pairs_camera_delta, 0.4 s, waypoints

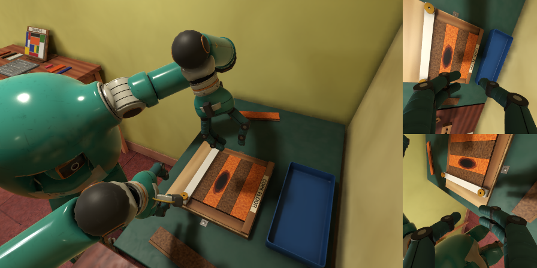R -90 129 548, 21 10 97, -6 99 -9, 32, tips 0 -25 145, 12 24 147, -12 24 147. L 71 18 555, 39 77 50, 88 -15 -46, 33, tips 0 26 146, 12 -24 147, -12 -24 147. Base. Camera 585, -5 -74 -68

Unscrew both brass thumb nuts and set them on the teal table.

R: position x=+27 y=+2 z=+45 rotation rx=-20.2 ry=-0.1 rz=+20.9 grip=+1 thumb thumb_x=+0 thumb_y=+0 thumb_z=+0 index index_x=+0 index_y=+0 index_z=+0 middle middle_x=+0 middle_y=+0 middle_z=+0 | L: position x=+14 y=-13 z=+111 rotation rx=+15.7 ry=+10.3 rz=+18.4 grip=-1 thumb thumb_x=+0 thumb_y=+0 thumb_z=+0 index index_x=+0 index_y=+0 index_z=+0 middle middle_x=+0 middle_y=+0 middle_z=+0 | base forward=+0 left=+0 turn_left=+0.0
